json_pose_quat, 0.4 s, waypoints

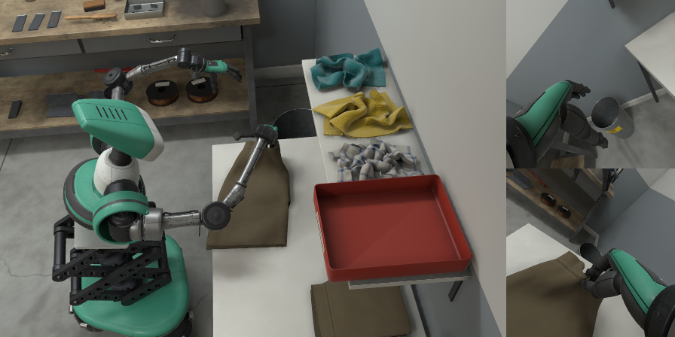R 650 68 879, 3 9 -100, 24 97 9, 0, tips 22 37 124, 23 54 127, 6 48 125, -13 47 122, -27 49 109. L 578 395 948, 27 0 -96, -96 0 -27, 96, tips 15 12 123, 21 -106 124, 4 -106 126, -13 -107 122, -28 -104 102. Base. Camera 366 -1241 2241, 12 66 -74, 97 -24 -6
{"right": {"position": [0.650, 0.068, 0.879], "rotation": [0.011, 0.120, 0.992, 0.045], "gripper": 0.000, "thumb": [0.022, 0.037, 0.124], "index": [0.023, 0.054, 0.127], "middle": [0.006, 0.048, 0.125], "ring": [-0.013, 0.047, 0.122], "little": [-0.027, 0.049, 0.109]}, "left": {"position": [0.578, 0.395, 0.948], "rotation": [0.096, -0.701, 0.700, -0.094], "gripper": 0.096, "thumb": [0.015, 0.012, 0.123], "index": [0.021, -0.106, 0.124], "middle": [0.004, -0.106, 0.126], "ring": [-0.013, -0.107, 0.122], "little": [-0.028, -0.104, 0.102]}, "base": [0.000, 0.000, 0.000]}

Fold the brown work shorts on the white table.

{"right": {"position": [0.642, 0.036, 0.918], "rotation": [0.012, 0.120, 0.990, 0.072], "thumb": [0.019, 0.070, 0.108], "index": [0.019, 0.032, 0.117], "middle": [0.005, 0.039, 0.120], "ring": [-0.013, 0.047, 0.121], "little": [-0.027, 0.051, 0.109]}, "left": {"position": [0.578, 0.395, 0.947], "rotation": [0.098, -0.696, 0.705, -0.094], "thumb": [0.016, 0.012, 0.123]}, "base": [0.000, 0.000, 0.001]}
